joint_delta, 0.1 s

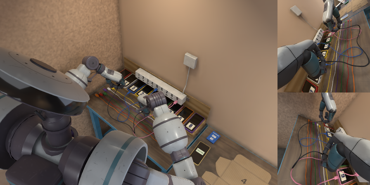R joints 34 27 -37 114 36 -75 3, 590 -23 110, 3 1 -100, 72 70 3, 0, tips 25 45 133, 27 70 136, 9 56 79. L joints 34 27 -12 96 65 -80 -57, 691 198 132, 21 -8 -97, -29 95 -14, 0, tips 24 -47 133, 28 -65 136, 9 -55 88. Torso joints 554. Base. Camera -199 -361 1177, 62 29 -72, 41 -91 -1

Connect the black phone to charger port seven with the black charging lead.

R543492481444584521400500t503522487i506478485m500500501 L528498475476523485428501t501498499i500503498m500500501 B500500500
